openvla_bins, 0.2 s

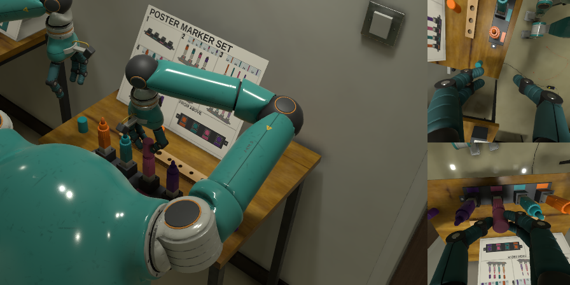R -156 5 1325, -4 65 76, -79 -49 37, 17, tips 0 -16 145, 12 16 146, -12 19 146. L -355 -140 1352, -6 73 68, -42 60 -68, 50, tips 0 34 145, 12 -33 147, -12 -33 147. Base. Camera 1069, 7 -73 -67

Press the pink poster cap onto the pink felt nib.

128 131 131 128 128 128 5 128 128 128 128 128 128 128 128 128 128 128 128 128 128 128 100 128 128 128 128 128 128 128 128 128 128 128 128
